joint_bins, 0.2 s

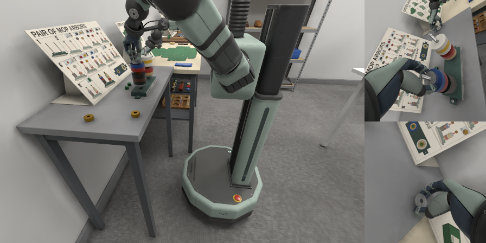R joints 134 59 45 97 44 -13 -74, 550 -318 833, 1 1 -100, 90 43 1, 31, tips 12 18 104, 20 62 105, 5 61 105, -8 34 51. L joints 143 37 71 114 53 -21 -45, 445 67 969, 0 0 -100, -71 71 0, 30, tips 14 -18 104, 20 -62 105, 5 -61 105, -8 -36 48. Torso joints 545. Base. Camera 177 740 1150, 9 -81 -57, -99 -11 0

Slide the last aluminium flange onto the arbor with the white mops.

128 128 128 128 128 128 128 52 128 129 128 127 127 127 128 128 128 128 128 127 128 128 128 128 128 128 128 48 128 129 128 128 128 128 128 128 128 128 128 128 128 128 128 128
